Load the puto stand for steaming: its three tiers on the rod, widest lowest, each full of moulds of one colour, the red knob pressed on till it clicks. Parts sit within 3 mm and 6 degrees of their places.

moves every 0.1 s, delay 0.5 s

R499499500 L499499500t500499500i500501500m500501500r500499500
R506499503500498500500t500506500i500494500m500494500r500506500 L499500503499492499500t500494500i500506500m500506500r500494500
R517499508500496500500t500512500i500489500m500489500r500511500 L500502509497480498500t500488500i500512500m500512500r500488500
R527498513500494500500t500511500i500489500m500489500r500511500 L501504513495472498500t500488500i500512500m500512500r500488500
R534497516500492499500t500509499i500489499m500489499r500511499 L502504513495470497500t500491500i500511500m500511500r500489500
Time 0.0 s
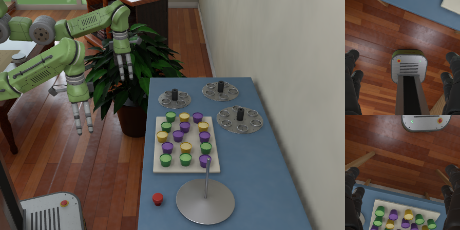C535 R419675498500600500469500595126t518426647i518574647m482574647r482426647e348637483 L445675590500600500531500405126t518574647i518426647m482426647r482574647e370627583

R538497516500491499500t500506500i500489500m500489500r500511500 L501504513496470497500t500494500i500511500m500511500r500489500
R540497514500491499500t500505500i500489500m500489500r500511500 L500504512495469497500t500495500i500511500m500511500r500489500
R539496506500491499500t500505500i500488500m500488500r500512500 L500503512495469497500t500495500i500511500m500511500r500489500
R538496494501490499500t500507500i500489500m500489500r500511500 L500503512495470497500t500494500i500511500m500511500r500489500
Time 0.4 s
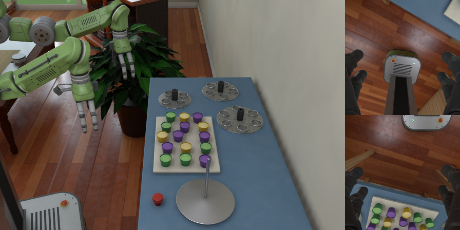C535 R425675501499600500465500594115t518435647i518565647m482565647r482435647e352636484 L445675592502600497549497413114t518565647i518435647m482435647r482565647e369629584

R532495481501487499500t500508500i500489500m500489500r500511500 L500503512495470498500t500492500i500511500m500511500r500489500
R524495469500484499500t500508500i500488500m500488500r500512500 L500504512495470498500t500492500i500511500m500511500r500489500
R516496461500483499500t500509500i500490500m500490500r500510500 L500503512496470497500t500491500i500511500m500511500r500489500
R509496457500483499500t500509500i500495500m500495500r500505500 L500503511496469497500t500491500i500505500m500505500r500495500
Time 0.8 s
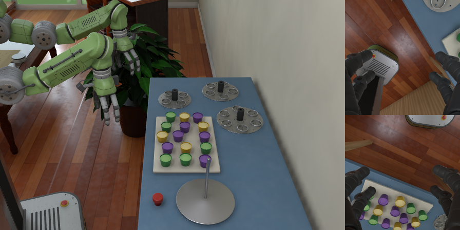C535 R444674507499600499452500588091t518444647i518551647m482551647r482449647e373635489 L447678598510599492586487450090t518556647i518449647m482449647r482551647e367635588

R506496457500483499500t500509500i500497500m500497500r500503500 L500503511495469497500t500491500i500505500m500505500r500495500
R506496457499483499500t500501500i500499500m500499500r500501500e509499490 L500504512495470497500t500490500e497505501
R507496458499483499500t500512498i500480495m500480495r500520495 L501504512495470498500t500495499i500511498m500511498r500489498e496507501
R507496459499483500500t500503500i500499500m500499500r500501500 L501504512496469498500t500480495i500532490m500532490r500468490
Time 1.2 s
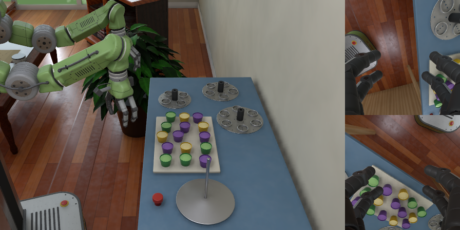C535 R455672498499600500436499577071t518452647i518539647m482539647r482461647e381632489 L447679603517598490598482488071t518548647i518460647m482460647r482540647e366639589

R507496458499483500500t500502500i500501500m500501500r500499500 L501503513496469497500t500497499i500504499m500503499r500496499
R506496458500483499500t500499501i500509502m500509502r500491502 L501503512495470497500t500501501i500491502m500491502r500509502
R505496458500483499500 L500504511495470497500
R506496458499483500500 L500504512496469497500
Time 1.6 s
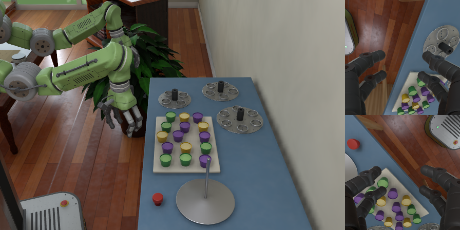C535 R458671479500600500418500557059t518460647i518535647m482535647r482465647e384630485 L448681608525597493592479534054t518536647i518466647m482466647r482534647e363643590

R505497463499485500500 L501504512495469497500
R504497470499488499500 L502503512495470497500
R502498481499492499500 L501503512495470498500
R500498492 L501504512495469498500
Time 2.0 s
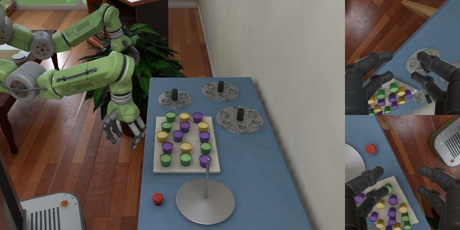C535 R462669458500600501405500531052t518465647i518533647m482533647r482467647e390626478 L449683614531595500561480577045t518532646i518471646m482471646r482529646e361648590

L501504512496469497500
L500503512496470497500
L501503512495470497500
L501503513495469497500
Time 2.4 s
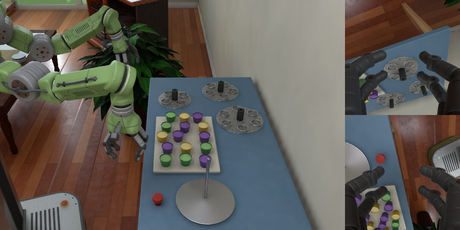C535 R465668445500600500401500513052t518465647i518534647m482534647r482466647e395623472 L450685619533594508519486597049t518533647i518467647m482467647r482533647e360650591

L501503512495470497500
L501504511496471498500
L501502508497479498500
L500501504499490499500
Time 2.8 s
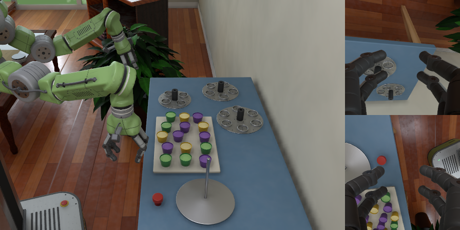C535 R465668444500600500401500513052t518465647i518534647m482534647r482466647e395623472 L451686624531594515479491597049t518533647i518467647m482467647r482533647e361651591

hold
L498499500
hold
hold
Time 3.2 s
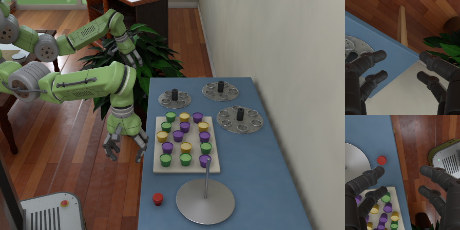C535 R465668444500600500401500513052t518465647i518534647m482534647r482466647e395623472 L452688629526594522439499579049t518533647i518467647m482467647r482533647e365650592

hold
R498499501 L498499500
hold
hold
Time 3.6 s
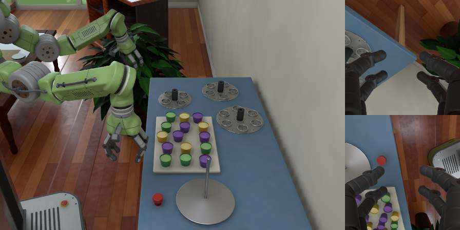C535 R465668444500600500401500513052t518465647i518534647m482534647r482466647e395623472 L452688630526594523435500576049t518533647i518467647m482467647r482533647e365650592

hold
B502500498
B508499493
R500499501 B517499486
B525498480
L503502501 B532497474
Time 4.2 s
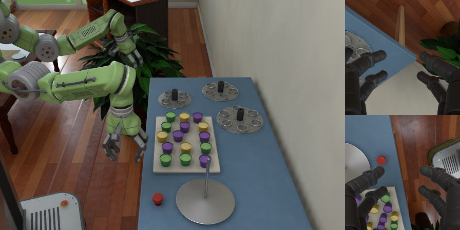C535 R464668444500600500401500513052t518465647i518534647m482534647r482466647e394623473 L452688630526594523435500576049t518533647i518467647m482467647r482533647e365650592

B539496468
B544495463
B548495460
B551494457
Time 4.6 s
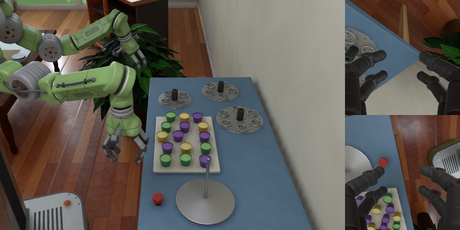C535 R466667442501600500401501516052t518465647i518534647m482534647r482466647e397623472 L458687627527594522438500578049t518533647i518467647m482467647r482533647e370650592

B553494455
B553494456
B552494457
B550494458
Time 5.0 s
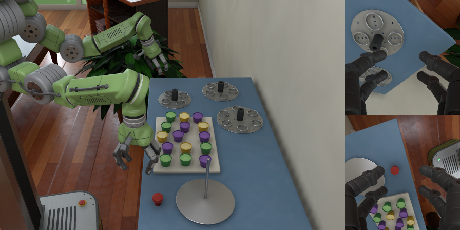C535 R476668430500600500404500527052t518465647i518534647m482534647r482466647e411623467 L491688615529594518447500585049t518533647i518467647m482467647r482533647e399650590

B547495460
B542496465
B536496470
B529497475
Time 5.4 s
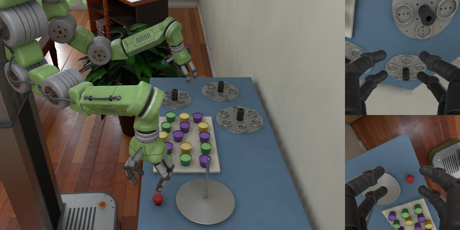C535 R484668416500600500408500538052t518465647i518534647m482534647r482466647e422623463 L520688599531594515458499591049t518533647i518467647m482467647r482533647e423650585

B522498481
B514499488
B506500495
hold
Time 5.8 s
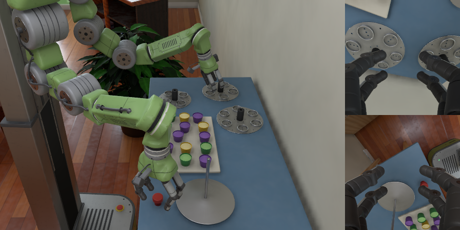C535 R490668401500600500413500550052t518465647i518534647m482534647r482466647e435623454 L549688577532594511469499595049t518533647i518467647m482467647r482533647e454650575

hold
hold
hold
hold
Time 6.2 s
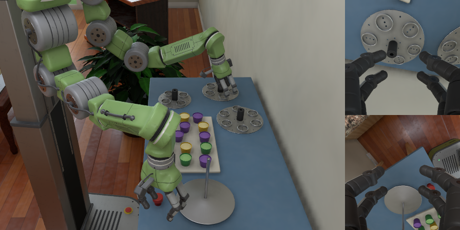C535 R492668396500600500415500553052t518465647i518534647m482534647r482466647e439623451 L558688570533594510473499596049t518533647i518467647m482467647r482533647e462650572

hold
hold
hold
hold
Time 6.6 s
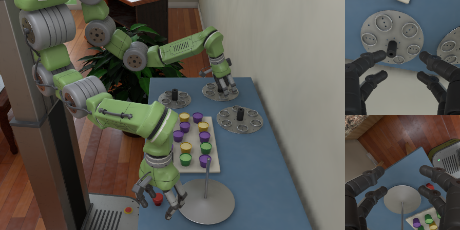C535 R491668397500600500415500553052t518465647i518534647m482534647r482466647e439623451 L557688570533594510473500596049t518533647i518467647m482467647r482533647e462650572

L506507498500498500500
L515517493500496500500
L524526489500494500500
L528531487500493500500
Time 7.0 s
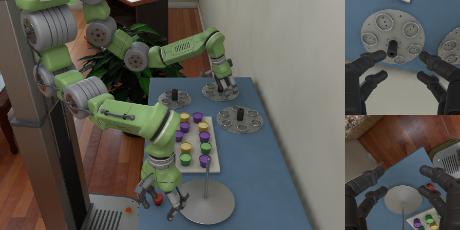C535 R491668396500600500415500553052t518465647i518534647m482534647r482466647e439623451 L557688570533594510473499596049t518533647i518467647m482467647r482533647e463650572

L524526489500493499500
L516518492499495499500
L507508497
L501501500
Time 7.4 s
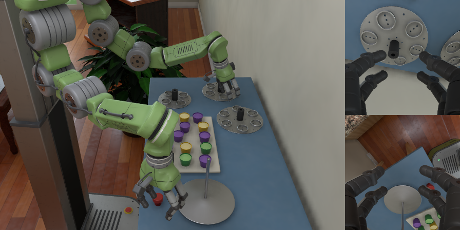C535 R491668396500600500415500553052t518465647i518534647m482534647r482466647e439623451 L562693568532594511469499595049t518533647i518467647m482467647r482533647e465650571

hold
L499499501500500499500
hold
L500502501
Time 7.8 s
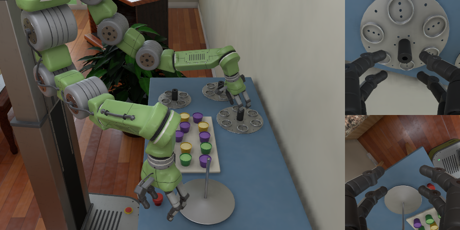C535 R491668396500600500415500553052t518465647i518534647m482534647r482466647e439623451 L571704564531594514461499592049t518533647i518467647m482467647r482533647e475646568

L499509503
L497517504
L497522504
L497524504
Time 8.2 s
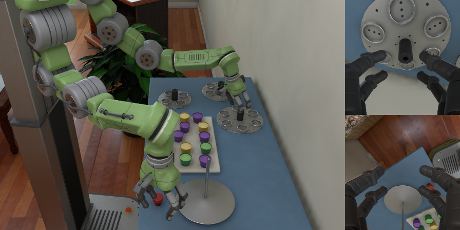C535 R491668396500600500415500553052t518465647i518534647m482534647r482466647e439623451 L571703564532594514461500592049t518533647i518467647m482467647r482533647e475647568

L498522503
L499518501
L499510500
hold
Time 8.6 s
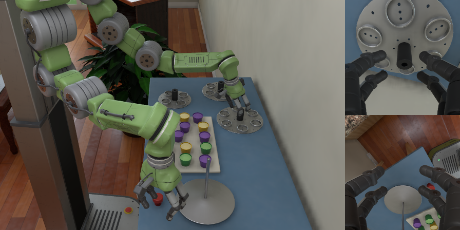C535 R491668396500600500415500553052t518465647i518534647m482534647r482466647e439623451 L571710565531594514461500592049t518533647i518467647m482467647r482533647e475648568

R499499501
hold
L499500501m500510500r500490500
L499500501m500518499r500482499
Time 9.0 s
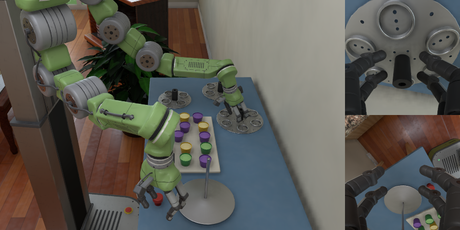C535 R491668396500600500415500553052t518465647i518534647m482534647r482466647e439623451 L571718565532594514461500592049t518533647i518467647m482467647r482533647e475648568

Lm500525493r500475493
Lm500525491r500475491
Lm500524490r500476490
Lm500524489r500476489
hold
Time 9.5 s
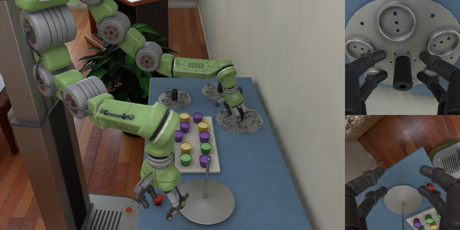C535 R491668396500600500415500553052t518465647i518534647m482534647r482466647e439623451 L571718565532594514461500592049t518533647i518467647m482471647r482529647e475649568

hold
hold
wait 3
L499497501
hold
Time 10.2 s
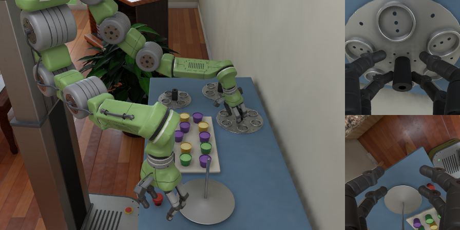C535 R491668396500600500415500553052t518465647i518534647m482534647r482466647e439623451 L571719565532594514461500592049t518533647i518467647m482481645r482519645e475649568

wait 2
L499490500
L499481500500502500500
L497472496500504500500
L494466490500506500500
L490468480500507500500
L486472472500508500500
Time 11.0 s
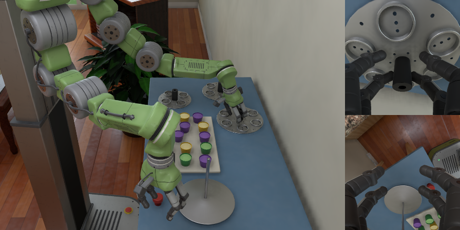C535 R491668396500600500415500553052t518465647i518534647m482534647r482466647e439623451 L571718565531594514461500592049t518533647i518467647m482481645r482519645e475649568

L484475467500508500500
L485475467500508500500
L485476467500508500500
L485476467500508500500
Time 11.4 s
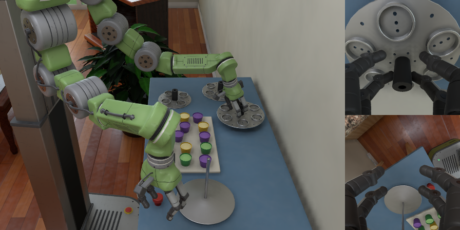C535 R491668396500600500415500553052t518465647i518534647m482534647r482466647e439623451 L570708563532594512466500594049t518533647i518467647m482481645r482519645e473649568

L484476468500508500500
L484475468500508500500
L485475468500508500500
L485476468500508500500
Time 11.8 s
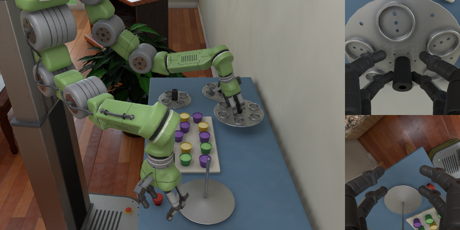C535 R491668396500600500415500553052t518465647i518534647m482534647r482466647e439623451 L563696548534594507479500598049t518533647i518467647m482481645r482519645e468649563

L485476468499508500500
L485475467499508500500
L484475468500508500500
L484475468500508500500
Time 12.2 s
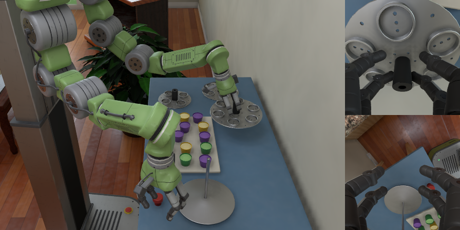C535 R491668396500600500415500553052t518465647i518534647m482534647r482466647e439623451 L557686533534594504491499600049t518533647i518467647m482481645r482519645e466647558

L485475468500508500500
L485475468500508500500
L484478468499508500500
L484479466499507500500
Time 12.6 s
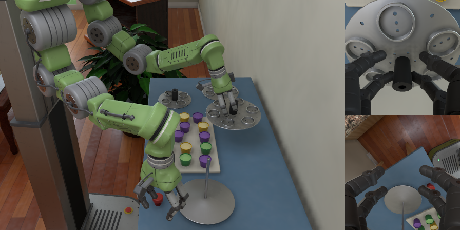C535 R491668396500600500415500553052t518465647i518534647m482534647r482466647e439623451 L551676518535594499503500600049t518533647i518467647m482481645r482519645e465644553

L483484465500508501500
L483487464500508500500
L482492463499508500500
L482496463499508500500
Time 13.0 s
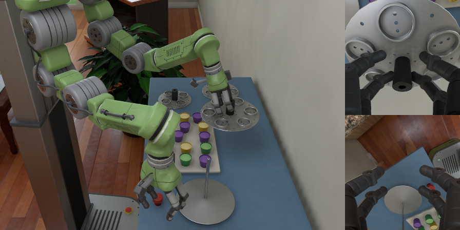C535 R491668396500600500415500553052t518465647i518534647m482534647r482466647e439623451 L544665503534594495515499599049t518533647i518467647m482481645r482519645e466639546

L481498463500508500500
L482499462499508499500
L482500462499508499500
L482500463499508500500
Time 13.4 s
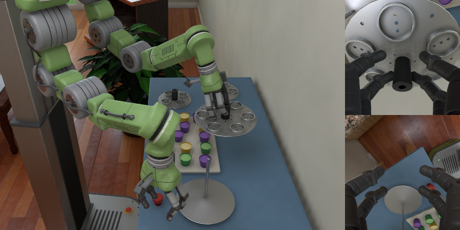C535 R491668396500600500415500553052t518465647i518534647m482534647r482466647e439623451 L537660487533594492527499596049t518533647i518467647m482481645r482519645e465635538

L483503466499507500500
L485506471499506500500
L489506479499505500500
L493505487499504499500
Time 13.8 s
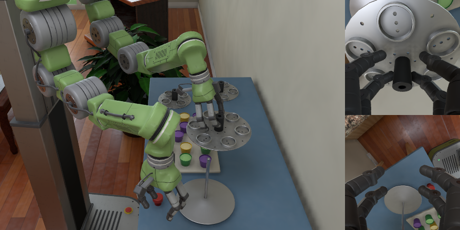C535 R491668396500600500415500553052t518465647i518534647m482534647r482466647e439623451 L530660469532594488538499592049t518533647i518467647m482481645r482519645e464632530

L496502494
hold
hold
hold
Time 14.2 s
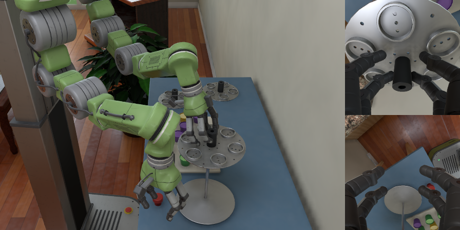C535 R491668396500600500415500553052t518465647i518534647m482534647r482466647e439623451 L523662454530594485547500588049t518533647i518467647m482481645r482519645e462629523

hold
L498498502
hold
hold
